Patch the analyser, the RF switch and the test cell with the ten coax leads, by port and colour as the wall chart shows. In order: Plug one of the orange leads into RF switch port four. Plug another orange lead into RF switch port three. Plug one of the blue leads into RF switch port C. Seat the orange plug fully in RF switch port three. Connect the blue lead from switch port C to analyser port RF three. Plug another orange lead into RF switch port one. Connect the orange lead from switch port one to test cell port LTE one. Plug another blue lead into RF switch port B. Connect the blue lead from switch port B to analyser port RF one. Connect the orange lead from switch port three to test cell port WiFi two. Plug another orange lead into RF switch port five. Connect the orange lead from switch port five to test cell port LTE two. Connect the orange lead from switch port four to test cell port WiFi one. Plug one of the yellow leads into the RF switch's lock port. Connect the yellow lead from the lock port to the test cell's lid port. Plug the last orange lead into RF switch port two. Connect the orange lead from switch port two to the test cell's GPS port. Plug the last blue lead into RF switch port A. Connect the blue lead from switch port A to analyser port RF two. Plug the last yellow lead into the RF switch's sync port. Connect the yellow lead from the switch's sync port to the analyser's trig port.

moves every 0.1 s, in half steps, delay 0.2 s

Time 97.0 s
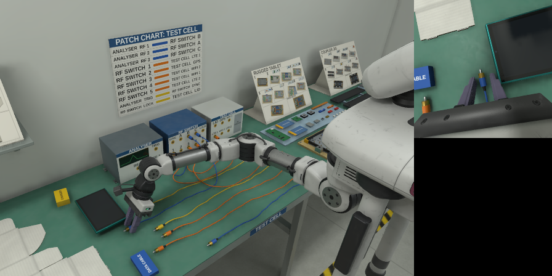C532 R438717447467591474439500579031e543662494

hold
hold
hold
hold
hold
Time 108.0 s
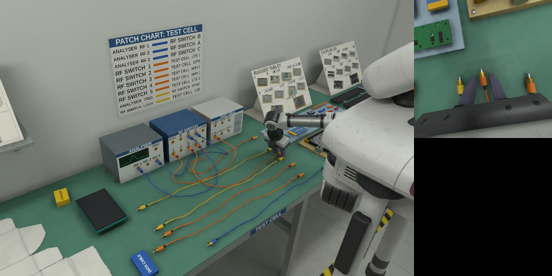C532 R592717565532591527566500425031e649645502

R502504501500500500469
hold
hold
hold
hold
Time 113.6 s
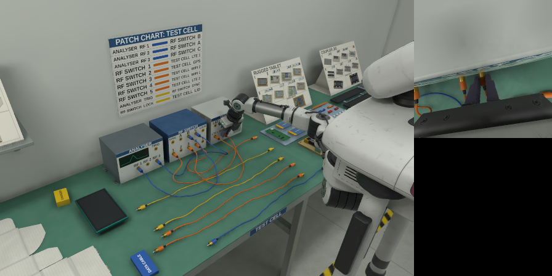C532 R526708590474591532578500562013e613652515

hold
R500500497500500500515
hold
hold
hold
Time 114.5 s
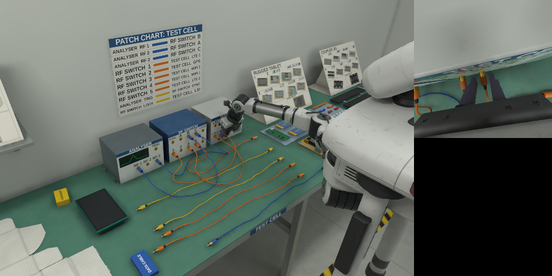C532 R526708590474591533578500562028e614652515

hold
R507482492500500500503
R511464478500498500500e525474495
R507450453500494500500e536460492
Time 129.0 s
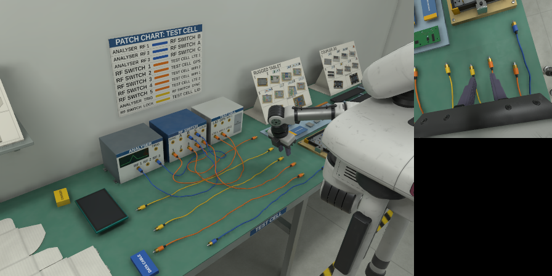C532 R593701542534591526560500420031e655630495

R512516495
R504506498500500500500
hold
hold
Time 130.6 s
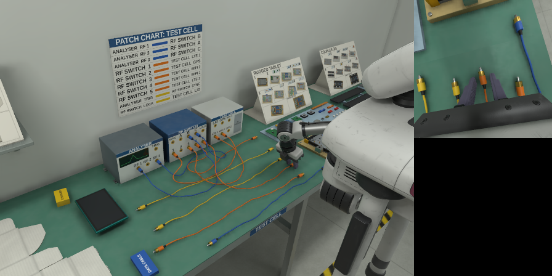C532 R602717543533590526562500422031e662639491

hold
hold
hold
hold
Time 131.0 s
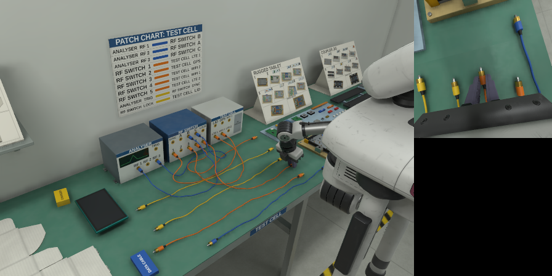C532 R602717543534590526562500421013e662638491

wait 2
R497484500
R492464501500498500500
R478446507500488500500
R463440515500476500500e486466504
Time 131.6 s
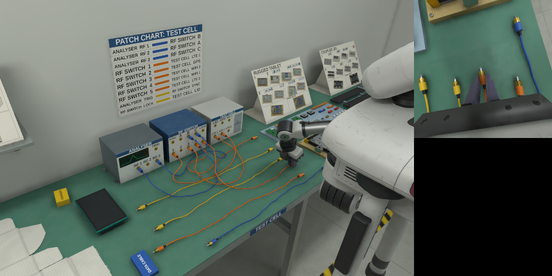C532 R602715543533591526562500422013e662638491

R455446524500468500500e483470507
R454458529500464500500e481480510
R454470531500462500500e482488511
R451474534500462500500
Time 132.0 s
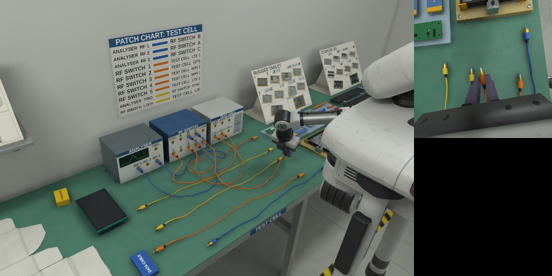C532 R594704546528591532575500434013e660632492

R450478536500464500500
R450482536502464501500
R450484536502462501500
R449486537500462500500e478500516
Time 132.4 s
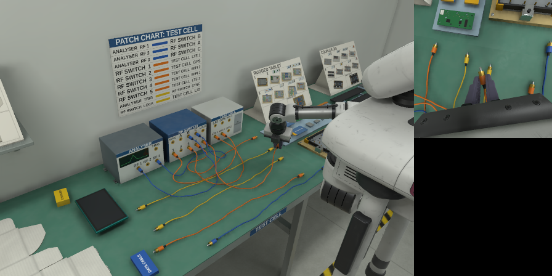C532 R584699553519591538590499457013e656631495

R449490537500462500500e477504517
R449492540502464501500e477506517
R450494539502464501500
R450496539500462500500
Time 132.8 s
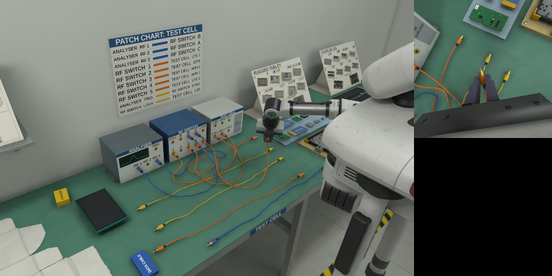C532 R573696561507591541599500483013e651632498

R449500540500462500500
R449502540502464501500
R450504539502464501500e469516521
R452508540500462500500e470518519
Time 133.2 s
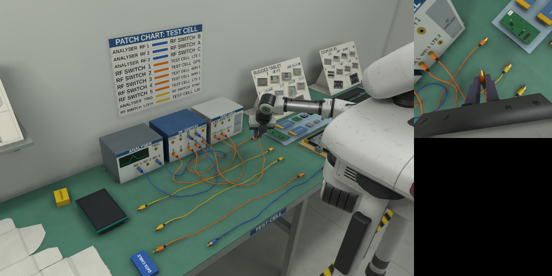C532 R562696570496591542599500510013e646635502

R452512540500462500500e466522521
R452516540502464501500e467526519
R454520540503464500500
R457524537501464498500
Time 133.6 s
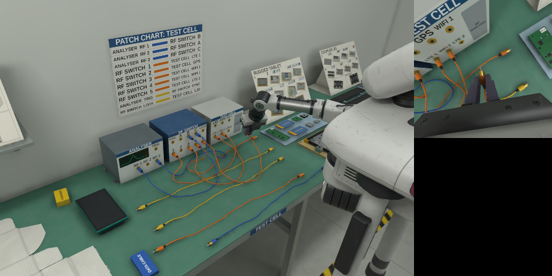C532 R552697578485591539593500537013e639639507

R460530537500468500500
R464536535502474501500
R473534527502484501500
R483526517
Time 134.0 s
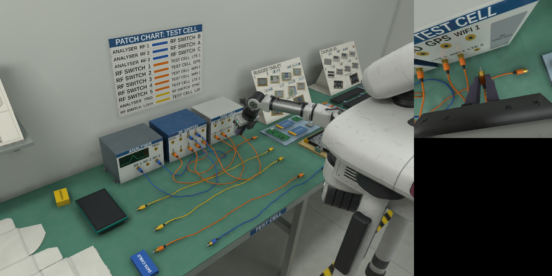C532 R543703586476591534581500558013e631646511

R493514508500498500500
hold
hold
hold
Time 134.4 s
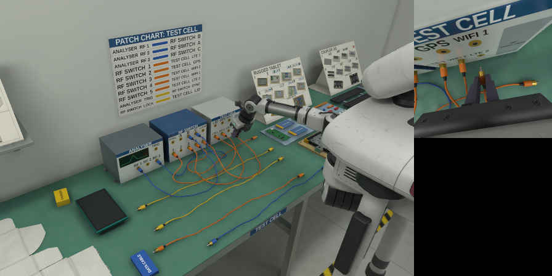C532 R540708589473591533578500563013e626651513

hold
R495500512
R492500525e476498506
R489500528e473498506
R487498524
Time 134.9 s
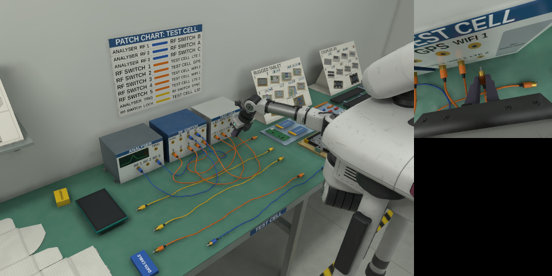C532 R539708591473591533578500563013e625651513

R486500519
R484502518
R486498519
R486500519
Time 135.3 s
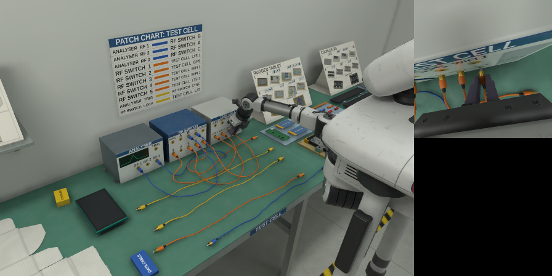C532 R537708596474591532578500563013e619651514

hold
R492500509
hold
hold
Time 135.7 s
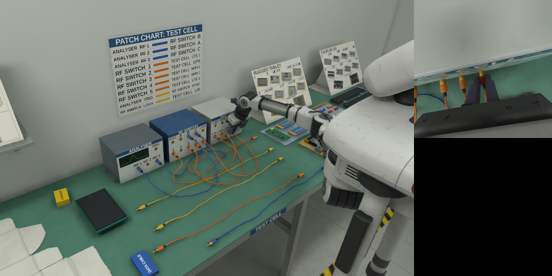C532 R536708597474591531578500563013e615652515

R496500505
R498500499
R500500497
hold
hold
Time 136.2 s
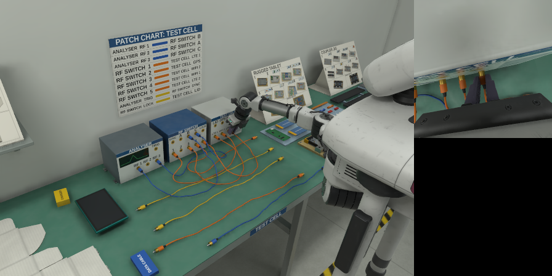C532 R536708597474591533578500563013e616652515

R500498497500500500515
hold
hold
hold
hold
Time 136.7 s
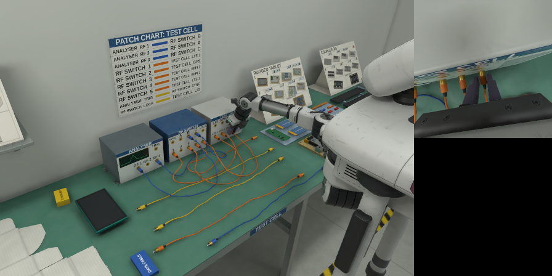C532 R535708597474591533578500562025e617652515

R500502500
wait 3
R507484492500502500503
R512468486500504500500
R516464488500516500500
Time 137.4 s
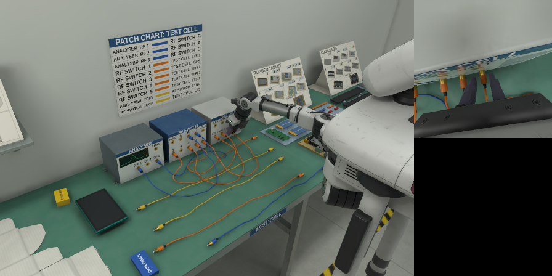C532 R535708596474591533578500563028e617652515

R514470491500528500500
R514476493500534500500e504470498
R514480496500536500500e498468499
R517482499500538500500
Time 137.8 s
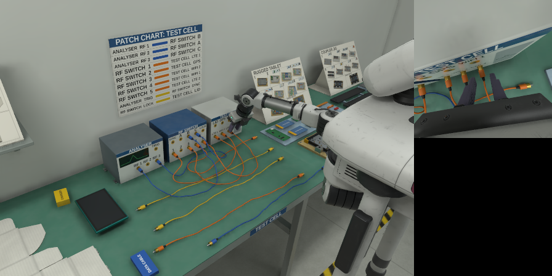C532 R538701594477591536585500553031e621648514

R516484500500538500500
R518486500500538500500
R521488503500538500500
R523490504500538500500
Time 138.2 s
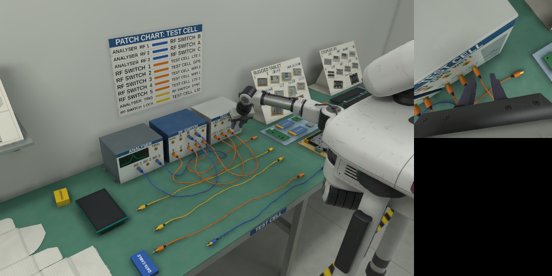C532 R542698594488591541596500529031e620643514

R524494505500538500500e489486501
R524498505500536500500e485484502
R523500507500536500500
R522506506498538499500
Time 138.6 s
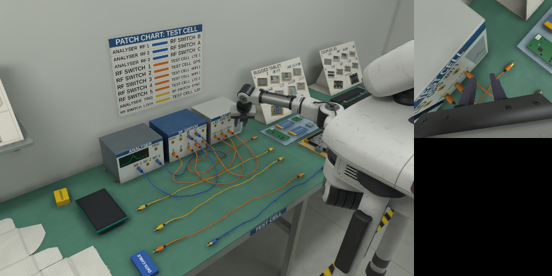C532 R546695594499590543600500501031e619640514

R522508506498538499500
R523510504500538500500
R521510503500538500500
R521514503500536500500
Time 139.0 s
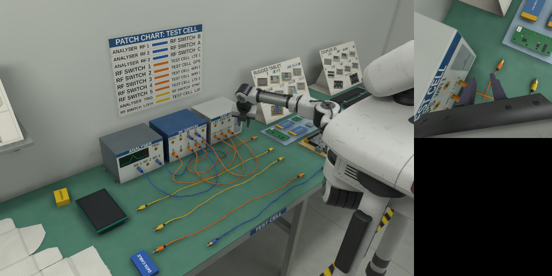C532 R551696596511591541596500474031e615639514

R519514503500536500500
R519516503501538498500e473504503
R517516502501538498500e470502503
R517516502500536500500
